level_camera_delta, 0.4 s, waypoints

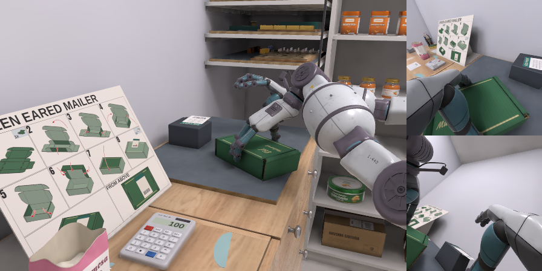R 166 275 1217, -84 47 -28, -44 -88 -16, 119, tips 21 -24 146, 30 134 152, 6 134 153. L 161 357 976, -14 93 35, 84 -8 53, 119, tips 22 23 147, 30 -138 149, 6 -137 151. Base. Camera 422, 0 31 95, 100 -1 0

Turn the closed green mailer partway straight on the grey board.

R562510467499503504493t500512506i500483503m500483502 L515497484500517500500t500501498i500509503m500503500 B500500500
